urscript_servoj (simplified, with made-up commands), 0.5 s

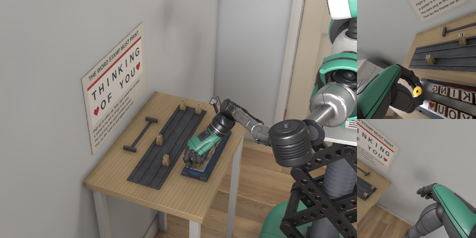R joints -2 138 41 109 118 -68 47, 442 -179 1278, 0 0 -100, 100 0 0, 96, tips 15 -12 123, 21 106 124, 4 106 125, -13 107 122, -28 104 102. L joints 101 77 -119 128 38 -79 105, 427 336 889, 1 2 -100, -74 -68 -2, 16, tips 16 -31 124, 23 -62 124, 6 -63 125, -10 -40 58, -22 -41 52. Torso joints 278. Base. Camera 45 1426 1939, 30 -74 -60, -92 -38 0
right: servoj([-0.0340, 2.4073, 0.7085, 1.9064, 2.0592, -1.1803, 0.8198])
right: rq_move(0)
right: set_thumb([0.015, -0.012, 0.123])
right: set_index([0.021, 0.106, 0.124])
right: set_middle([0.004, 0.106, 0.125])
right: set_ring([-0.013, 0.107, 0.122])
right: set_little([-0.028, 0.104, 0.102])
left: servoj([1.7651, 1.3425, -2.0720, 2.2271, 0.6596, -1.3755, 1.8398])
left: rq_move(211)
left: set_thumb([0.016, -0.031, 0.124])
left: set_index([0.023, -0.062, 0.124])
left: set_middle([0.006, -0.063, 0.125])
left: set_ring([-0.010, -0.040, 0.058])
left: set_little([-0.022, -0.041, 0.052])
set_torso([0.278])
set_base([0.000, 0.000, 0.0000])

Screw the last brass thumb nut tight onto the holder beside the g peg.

right: servoj([-0.0354, 2.4088, 0.7085, 1.9052, 2.0586, -1.1796, 0.8197])
left: servoj([1.7357, 1.6248, -2.0222, 2.1584, 0.9822, -0.6704, 0.5856])
left: rq_move(250)
left: set_thumb([0.015, -0.050, 0.118])
left: set_index([0.022, -0.054, 0.122])
left: set_middle([0.006, -0.052, 0.121])
left: set_ring([-0.011, -0.042, 0.056])
left: set_little([-0.021, -0.041, 0.052])
set_base([0.000, 0.000, -0.0002])
